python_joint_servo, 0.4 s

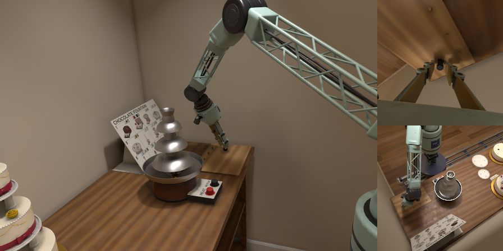R joints 37 58 80 -33 51 121, 667 -657 59, -30 -30 -90, 71 -71 0, 38. Torso joints 103. Camera 286 708 665, 37 -87 -33, -93 -36 -7
arm.servo_j([0.644, 1.004, 1.395, -0.573, 0.892, 2.108])
arm.gripper.move(0.038)
torso.move(0.103)

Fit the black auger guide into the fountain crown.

arm.servo_j([0.756, 0.958, 1.424, -0.208, 0.768, 1.748])
